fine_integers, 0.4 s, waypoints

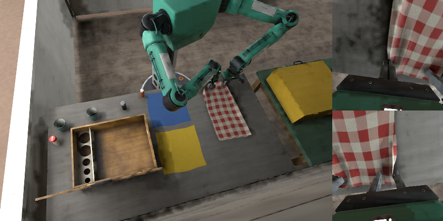R 359 13 19, 0 3 -100, -34 -94 -3, 35. L 415 149 24, 0 0 -100, -35 -94 0, 3. Base. Camera 791 -681 1092, -35 30 -89, 56 83 6
35867,1293,1873,-30627,5441,25,3461,41536,14896,2375,-30890,5522,84,253,0,0,0

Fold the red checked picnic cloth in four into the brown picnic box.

35887,1276,1928,-30656,5447,30,2462,41512,14892,2369,-30897,5522,71,312,1,-10,-1
